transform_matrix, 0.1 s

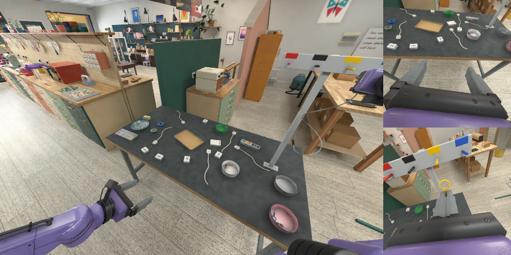R 313 -630 621, 56 -75 -36, -81 -57 -7, 4. L 452 77 230, 49 -69 -53, -84 -53 -9, 94. Base. Camera 132 -29 753, 76 -27 -59, -34 -94 0
right matrix: 0.151 -0.815 0.560 0.313 -0.334 -0.575 -0.747 -0.630 0.930 -0.075 -0.359 0.621; gripper: 0.004
left matrix: 0.216 -0.842 0.493 0.452 -0.488 -0.531 -0.693 0.077 0.846 -0.091 -0.526 0.230; gripper: 0.094
base: 0.000 0.000 0.000

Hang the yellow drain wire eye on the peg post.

right matrix: 0.139 -0.802 0.582 0.336 -0.207 -0.598 -0.775 -0.650 0.968 -0.012 -0.249 0.646; gripper: 0.000
left matrix: 0.217 -0.843 0.493 0.452 -0.488 -0.531 -0.693 0.076 0.846 -0.090 -0.526 0.230
